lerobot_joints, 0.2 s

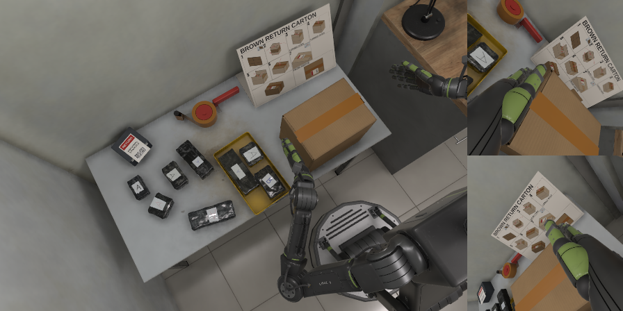R joints 46 63 -29 133 64 -61 134, 466 -146 413, 33 92 -23, 76 -40 -52, 30, tips 55 104 74, 27 144 97, 5 153 102, -17 145 98, -40 121 88. L joints 12 47 -6 132 54 -64 115, 461 165 314, 34 -91 -24, -74 -41 53, 30, tips 56 -104 75, 26 -143 97, 4 -153 102, -18 -145 97, -40 -122 86. Torso joints 456. Base. Camera 225 518 1482, 28 -9 -96, -50 -87 -6
{"right_j1.pos": 45.8, "right_j2.pos": 62.8, "right_j3.pos": -29.5, "right_j4.pos": 132.6, "right_j5.pos": 64.1, "right_j6.pos": -61.4, "right_j7.pos": 133.7, "right_grip.pos": 31, "right_thumb_x.pos": 55.3, "right_thumb_y.pos": 103.7, "right_thumb_z.pos": 74.3, "right_index_x.pos": 26.5, "right_index_y.pos": 143.8, "right_index_z.pos": 96.5, "right_middle_x.pos": 4.7, "right_middle_y.pos": 153.2, "right_middle_z.pos": 102.3, "right_ring_x.pos": -17.3, "right_ring_y.pos": 145.3, "right_ring_z.pos": 97.5, "right_little_x.pos": -39.5, "right_little_y.pos": 120.5, "right_little_z.pos": 88.3, "left_j1.pos": 11.8, "left_j2.pos": 46.5, "left_j3.pos": -6.2, "left_j4.pos": 131.9, "left_j5.pos": 54.3, "left_j6.pos": -63.8, "left_j7.pos": 115.0, "left_grip.pos": 31, "left_thumb_x.pos": 55.8, "left_thumb_y.pos": -103.7, "left_thumb_z.pos": 74.7, "left_index_x.pos": 26.4, "left_index_y.pos": -143.4, "left_index_z.pos": 96.7, "left_middle_x.pos": 3.9, "left_middle_y.pos": -153.4, "left_middle_z.pos": 101.9, "left_ring_x.pos": -17.6, "left_ring_y.pos": -145.1, "left_ring_z.pos": 97.1, "left_little_x.pos": -39.7, "left_little_y.pos": -122.5, "left_little_z.pos": 85.6, "t1.pos": 456.1, "forward.pos": 0.0, "left.pos": 0.0, "turn_left.pos": 0.0}

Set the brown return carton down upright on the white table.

{"right_j1.pos": 42.6, "right_j2.pos": 63.4, "right_j3.pos": -29.7, "right_j4.pos": 133.1, "right_j5.pos": 61.9, "right_j6.pos": -59.0, "right_j7.pos": 133.8, "right_grip.pos": 31, "right_thumb_x.pos": 55.9, "right_thumb_y.pos": 103.7, "right_thumb_z.pos": 74.2, "right_index_x.pos": 26.4, "right_index_y.pos": 143.3, "right_index_z.pos": 96.3, "right_middle_x.pos": 4.6, "right_middle_y.pos": 152.9, "right_middle_z.pos": 102.3, "right_ring_x.pos": -17.4, "right_ring_y.pos": 145.2, "right_ring_z.pos": 97.6, "right_little_x.pos": -39.5, "right_little_y.pos": 122.9, "right_little_z.pos": 85.0, "left_j1.pos": 10.4, "left_j2.pos": 46.3, "left_j3.pos": -6.1, "left_j4.pos": 131.8, "left_j5.pos": 53.9, "left_j6.pos": -62.7, "left_j7.pos": 114.3, "left_grip.pos": 31, "left_thumb_x.pos": 55.9, "left_thumb_y.pos": -103.9, "left_thumb_z.pos": 75.0, "left_index_x.pos": 26.3, "left_index_y.pos": -143.5, "left_index_z.pos": 96.6, "left_middle_x.pos": 3.8, "left_middle_y.pos": -153.4, "left_middle_z.pos": 101.9, "left_ring_x.pos": -18.2, "left_ring_y.pos": -144.4, "left_ring_z.pos": 97.7, "left_little_x.pos": -39.7, "left_little_y.pos": -122.6, "left_little_z.pos": 85.5, "t1.pos": 456.1, "forward.pos": 0.2, "left.pos": 0.3, "turn_left.pos": 0.0}
